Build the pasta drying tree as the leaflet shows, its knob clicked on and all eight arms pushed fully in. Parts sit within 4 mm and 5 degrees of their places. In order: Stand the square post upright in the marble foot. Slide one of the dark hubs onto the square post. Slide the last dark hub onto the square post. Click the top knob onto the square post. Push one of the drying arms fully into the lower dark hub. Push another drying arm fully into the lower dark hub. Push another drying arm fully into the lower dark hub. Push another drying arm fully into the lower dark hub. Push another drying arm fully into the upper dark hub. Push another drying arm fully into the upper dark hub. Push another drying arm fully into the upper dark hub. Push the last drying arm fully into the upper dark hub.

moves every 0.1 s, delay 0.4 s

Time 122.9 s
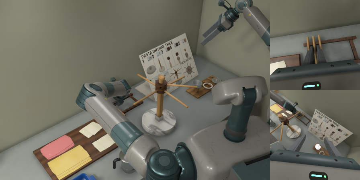C538 R592687602441579517529500596085e679681538 L464786579468586539578500563018e457688482

L499499499
hold
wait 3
L500487498
L500474497500501500500e498485496
L502458491500504500500e492472489
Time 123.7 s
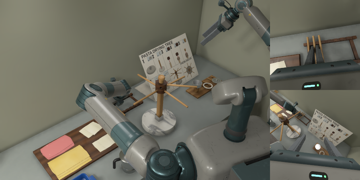C538 R592687603441579517529500596085e679681538 L464786579468586539578500563009e457688482

L504448484500507499500e486466482
L507441478500510499500e482461475
L510439475500511499500e481461471
L514440472500513500500e482462469
L517441469499514500500e484465469
L521444467499514500500e485468468
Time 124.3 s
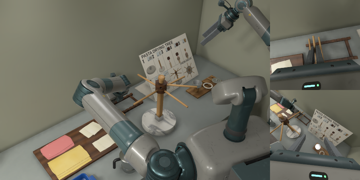C538 R592687603441579517529501596085e679681538 L465775577469586541580500560009e454679479

L525446465499515500500e487469468
L530450463499515500500e490471470
L534453462499515500500e492473471
L538458461499515499500e494476474
L542462460500515499500e496478476
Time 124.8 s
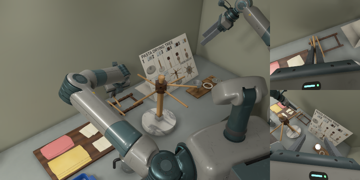C538 R592687602441579517529501596085e678681538 L471750565477586546590500544009e446663464

L545468459499515500500
L549472459499515500500
L552477460499514500500
L556482462499514499500e509483497
L558488463500513500500e514482503
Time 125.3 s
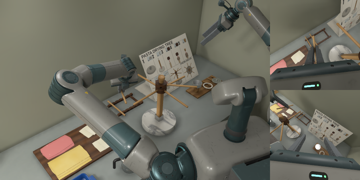C538 R592687602441579517529501596085e678681538 L485731550488586550597500524009e442651451

L560492466500512500500e519482510
L561498470499510500500e523484518
L558501476499508499500e527487523
L548504483499506499500e525491524
L536504490500504499500e520495520
